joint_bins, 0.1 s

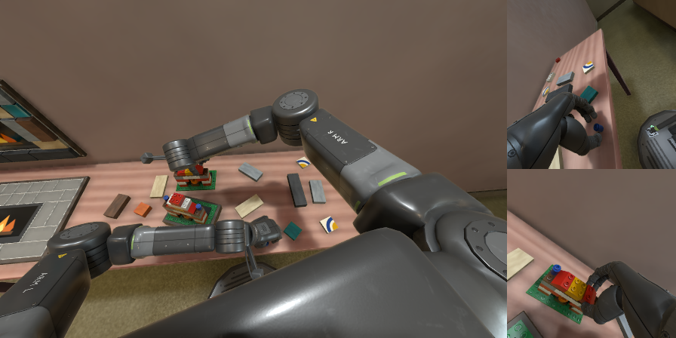R joints 81 4 -107 81 -134 78 -74, 512 36 109, -1 1 -100, 96 -28 -1, 26, tips 15 26 124, 24 67 125, 6 67 125, -10 43 56, -22 41 51. L joints 51 13 -103 114 30 -55 29, 193 -121 34, 0 0 -100, -14 99 0, 28, tips 15 -25 124, 23 -68 125, 6 -68 125, -10 -40 66, -22 -39 60. Torso joints 381. Base. Head -20 54. Camera 62 -25 663, 55 -20 -81, -34 -94 0

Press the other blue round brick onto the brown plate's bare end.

128 128 128 127 128 128 128 31 128 128 128 128 128 128 128 128 128 128 128 128 128 128 128 127 128 127 126 127 130 127 51 128 128 128 128 128 128 128 126 128 128 128 128 128 128 128 128 128 128 128 128 128
